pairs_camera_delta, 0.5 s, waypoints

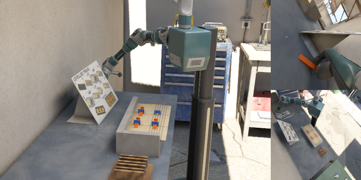R -247 23 2377, -37 93 6, 5 8 -99, 15, tips 14 31 124, 24 60 126, 7 62 125, -10 41 58, -21 40 52. Base. Camera 809, 1 -95 -32

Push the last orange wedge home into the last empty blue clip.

position x=+2 y=-84 z=-29 rotation rx=+0.0 ry=+0.0 rz=-0.1 grip=-14 thumb thumb_x=+3 thumb_y=+22 thumb_z=-8 index index_x=-2 index_y=-11 index_z=-4 middle middle_x=-1 middle_y=-9 middle_z=-4 ring ring_x=+0 ring_y=+1 ring_z=-2 little little_x=+0 little_y=+1 little_z=-1 | base forward=+0 left=+0 turn_left=+0.0
